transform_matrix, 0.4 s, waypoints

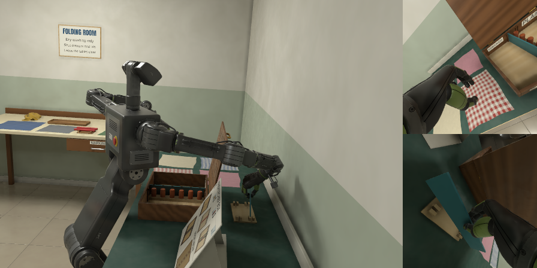R 545 -239 111, 33 36 -87, -87 48 -13, 0, tips 18 41 124, 24 56 125, 6 54 125, -10 43 56, -22 42 51. L 333 377 249, -1 -1 -100, -85 52 0, 30, tips 15 -25 125, 23 -69 126, 6 -70 126, -10 -41 66, -21 -39 60. Base. Camera -485 -1489 777, 49 84 -23, 87 -49 6
right matrix: -0.375 -0.867 0.328 0.545 -0.799 0.482 0.360 -0.239 -0.470 -0.128 -0.873 0.111; gripper: 0.000; thumb: 0.018 0.041 0.124; index: 0.024 0.056 0.125; middle: 0.006 0.054 0.125; ring: -0.010 0.043 0.056; little: -0.022 0.042 0.051
left matrix: -0.521 -0.854 -0.009 0.333 -0.853 0.521 -0.009 0.377 0.012 0.003 -1.000 0.249; gripper: 0.030; thumb: 0.015 -0.025 0.125; index: 0.023 -0.069 0.126; middle: 0.006 -0.070 0.126; ring: -0.010 -0.041 0.066; little: -0.021 -0.039 0.060
base: 0.000 0.000 0.000

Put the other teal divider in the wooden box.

right matrix: -0.380 -0.866 0.325 0.543 -0.798 0.485 0.358 -0.240 -0.467 -0.123 -0.875 0.116; thumb: 0.018 0.082 0.100; index: 0.019 0.036 0.115; middle: 0.004 0.033 0.112; ring: -0.010 0.042 0.056
left matrix: -0.521 -0.854 -0.010 0.334 -0.854 0.521 -0.008 0.377 0.012 0.004 -1.000 0.249; thumb: 0.015 -0.024 0.125; index: 0.023 -0.070 0.125; ring: -0.010 -0.041 0.065; little: -0.021 -0.039 0.059
